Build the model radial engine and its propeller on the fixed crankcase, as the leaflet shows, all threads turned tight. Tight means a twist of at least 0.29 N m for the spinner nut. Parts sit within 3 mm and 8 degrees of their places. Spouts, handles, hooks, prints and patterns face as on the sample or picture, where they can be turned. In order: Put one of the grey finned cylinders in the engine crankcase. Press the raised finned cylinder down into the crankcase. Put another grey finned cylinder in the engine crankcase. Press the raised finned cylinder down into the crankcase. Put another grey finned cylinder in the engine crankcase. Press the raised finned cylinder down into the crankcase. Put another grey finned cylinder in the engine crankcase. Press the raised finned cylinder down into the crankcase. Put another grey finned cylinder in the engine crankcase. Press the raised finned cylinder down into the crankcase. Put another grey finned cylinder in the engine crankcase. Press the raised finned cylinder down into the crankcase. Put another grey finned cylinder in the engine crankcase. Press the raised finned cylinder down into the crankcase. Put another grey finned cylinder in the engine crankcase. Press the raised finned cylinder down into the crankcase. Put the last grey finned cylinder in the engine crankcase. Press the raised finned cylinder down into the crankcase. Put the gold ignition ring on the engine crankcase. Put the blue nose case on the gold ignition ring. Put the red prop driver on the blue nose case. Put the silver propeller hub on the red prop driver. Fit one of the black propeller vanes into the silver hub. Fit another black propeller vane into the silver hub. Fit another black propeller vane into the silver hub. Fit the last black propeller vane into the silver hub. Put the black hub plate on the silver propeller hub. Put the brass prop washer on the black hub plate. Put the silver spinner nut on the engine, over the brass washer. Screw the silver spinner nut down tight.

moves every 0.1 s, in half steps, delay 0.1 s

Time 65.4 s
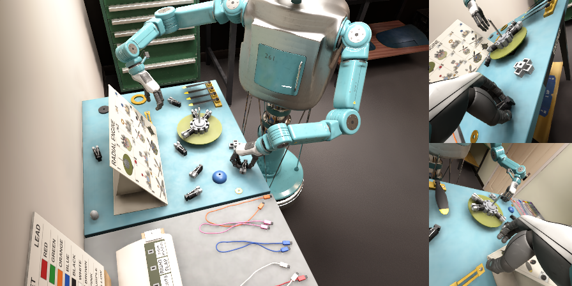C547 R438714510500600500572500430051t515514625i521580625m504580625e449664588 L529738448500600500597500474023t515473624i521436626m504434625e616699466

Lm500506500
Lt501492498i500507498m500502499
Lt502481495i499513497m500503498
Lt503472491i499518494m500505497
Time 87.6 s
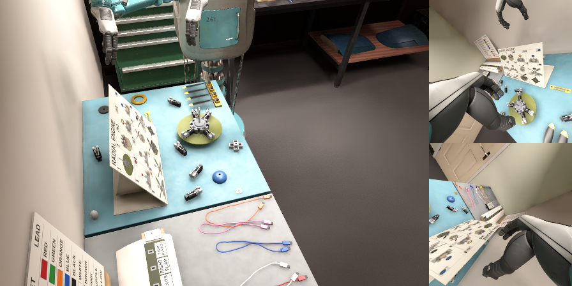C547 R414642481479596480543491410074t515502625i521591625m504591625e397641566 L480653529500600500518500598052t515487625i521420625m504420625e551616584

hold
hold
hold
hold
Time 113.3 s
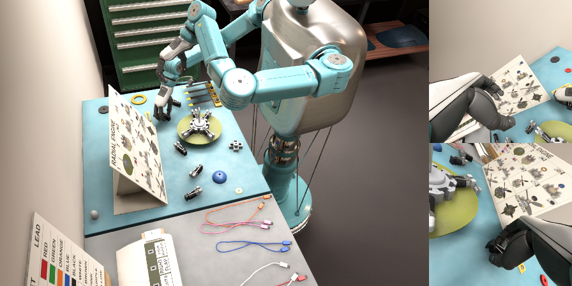C547 R447738516500600500445500416021t515527624i521562625m504564625e505692591 L465662483500600500588500547052t515487625i521420625m504420625e515639432

R500482500t502523492i499484494
R502464498i499483494
R511454491500496500500m500493497
R522454480500488500500
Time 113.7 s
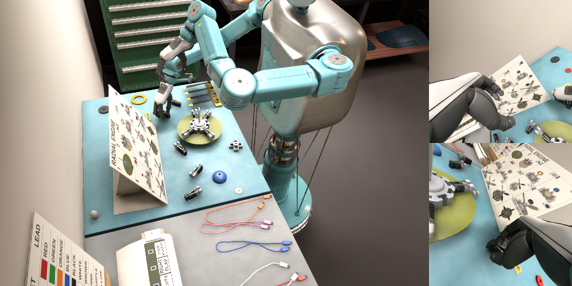C547 R447733515500600500445500416018t515529623i520562625m504563624e504691592 L464662483500600500588500547052t515487625i521420625m504420625e515639432

R540456464500470500500i500483494
R555460449500452500500
R564468442500440500500
R566472440500436500500
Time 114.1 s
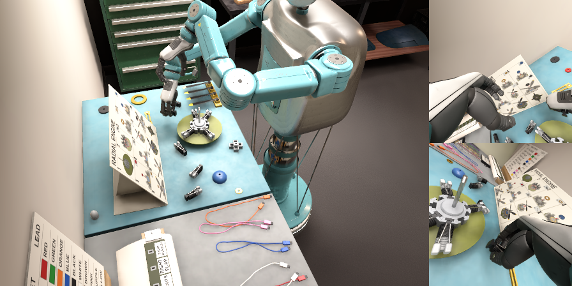C547 R457724507500600500469500405018t515529624i521562625m504563624e501688590 L465662483500600500588500547052t515487625i521420625m504420625e515639432

R566478440498442498500
R560488443498452498500
R546502458500470498500
R529512473500486500500
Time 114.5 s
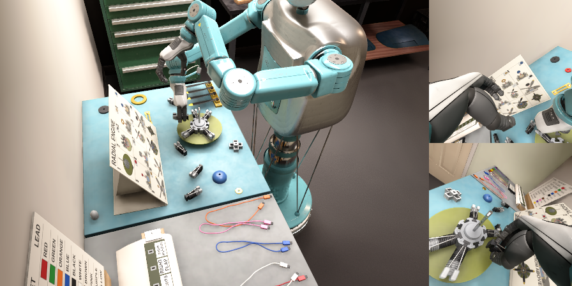C547 R470720495500600500507500400018t515529624i521562625m504563624e497687582 L465662483500600500588500547052t515487625i521420625m504420625e515639432

R515512487
hold
R500500500
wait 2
R498504502498502498500
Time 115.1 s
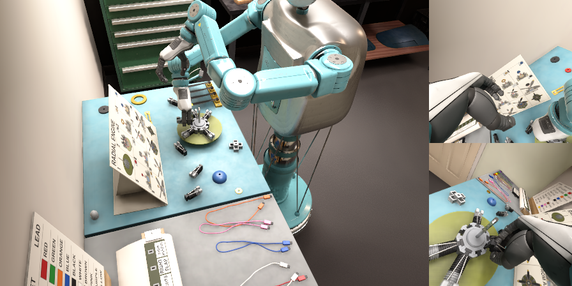C547 R473722492500600500511500401018t515529624i521562625m504563624e498688579 L465662483500600500588500547052t515487625i521420625m504420625e515639432

R498508502498504496500
R500508500
R500508498
R500508498500502502500
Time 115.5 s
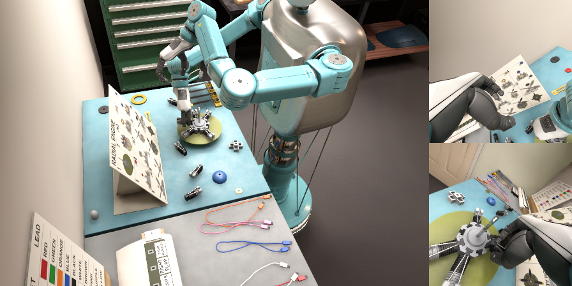C547 R473723493502600499509499400018t515529624i521562625m504563624e498688579 L464662483500600500588500547052t515487625i521420625m504420625e515639432

R500506498
R502504502500500504500
R501504506499500506500
R502504504499500508500
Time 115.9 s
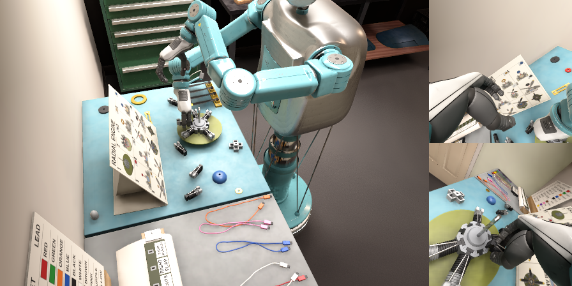C547 R473724493500600499508499400018t515529624i521562625m504563624e499689580 L465662483500600500588500547052t515487625i521420625m504420625e515639432

R502504500499500510500
R502506500499500510500
R502506500499500508500
hold
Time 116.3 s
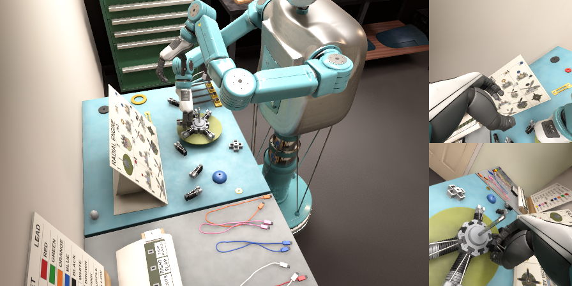C547 R473725493493600498508498400018t515529623i521562625m504563624e500690581 L465662483500600500588500547052t515487625i521420625m504420625e515639432

hold
Rt502517495i500487496m500495498
Rt501506499i500496499m500498500
Rt500499500i500501500m500501500
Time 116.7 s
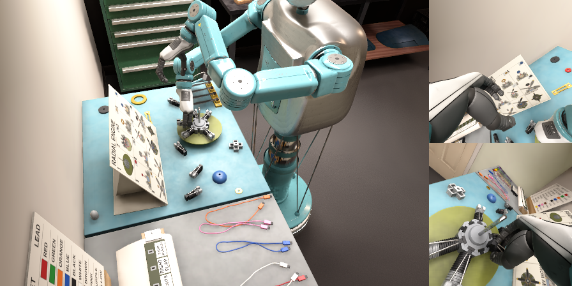C547 R473725493492600498508498400019t515529624i521562625m504564624e500690582 L465662483500600500588500547052t515487625i521420625m504420625e515639432

Rt500499500m500501500
Rt500499500i500502500m500502500
Rt500498500i500502500m500502500
Rt500494500i500507500m500506500
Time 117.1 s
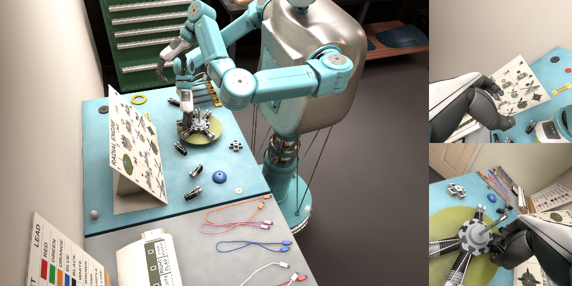C547 R473725493492600498508498400023t515527624i521565625m504566625e500690582 L464662483500600500588500547052t515487625i521420625m504420625e515639432

Rt500489500i500512500m500511500
Rt500488500i500513500m500512500
Ri500512500m500509500
Ri500511500
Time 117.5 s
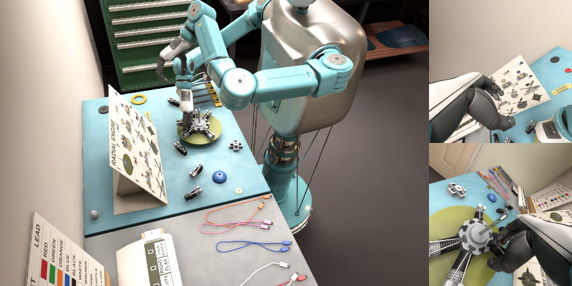C547 R473725493492600498508498400044t515516624i521573625m504577625e500690582 L464662483500600500588500547052t515487625i521420625m504420625e515639432

Ri500511500
Ri501511501
hold
Ri501510501
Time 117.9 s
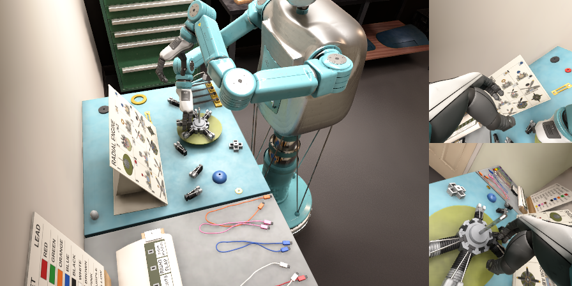C547 R472725493492600498508498400050t514513624i520577625m504580625e500690582 L464662483500600500588500547052t515487625i521420625m504420625e515639432

Ri501510501
Ri501511501
R504500496
Ri502511500
R505500494
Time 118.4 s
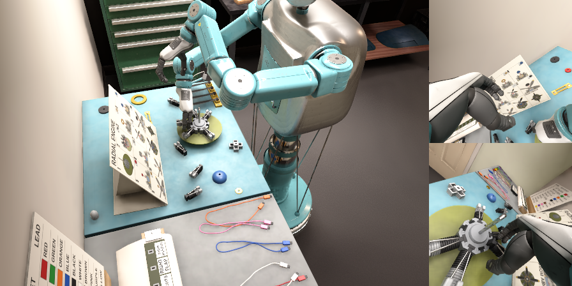C547 R473725493492600497508498400054t514513624i521583626m504580625e500690582 L464662483500600500588500547052t515487625i521420625m504420625e515639432

R500496498
R498480500i500497500
R500464500i499493500
R505462494500498496500i499492500
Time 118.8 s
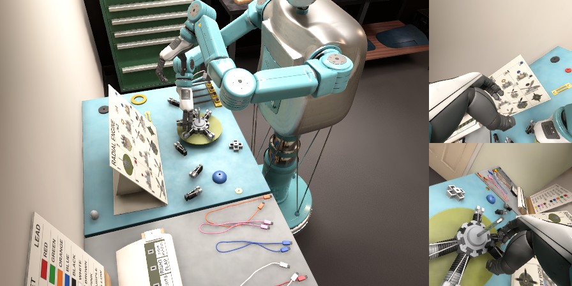C547 R473722493492600498508498400056t514513624i522587625m504580625e500689582 L464662483500600500588500547052t515487625i521420625m504420625e515639432

R507470485499498490500
R512486475496498484500
R515498469494498479500
R515506471496498482500
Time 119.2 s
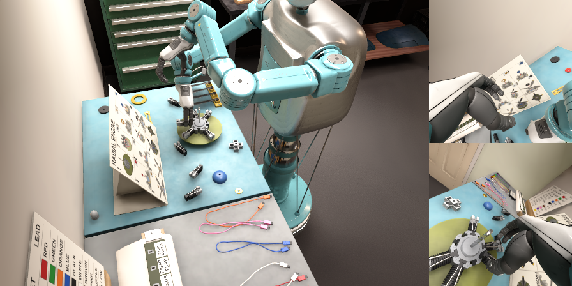C547 R475717489501600496510496401052t514513624i521581625m504580625e497687578 L464662483500600500588500547052t515487625i521420625m504420625e515639432

R512512479497498486500
R507518489
R505522494
R502524498t501500501
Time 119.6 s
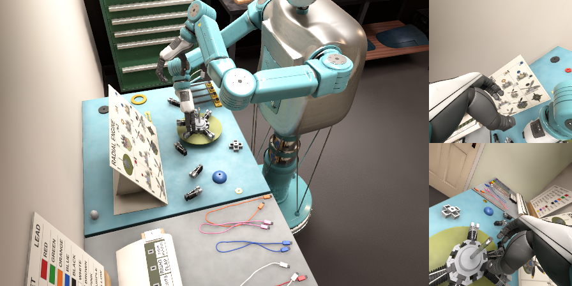C547 R478720485509599494510493401052t515513624i521581625m504580625e498689574 L465662483500600500588500547052t515487625i521420625m504420625e515639432

R502530500
R502524500t501502501
Rt501502500
Rt501502500
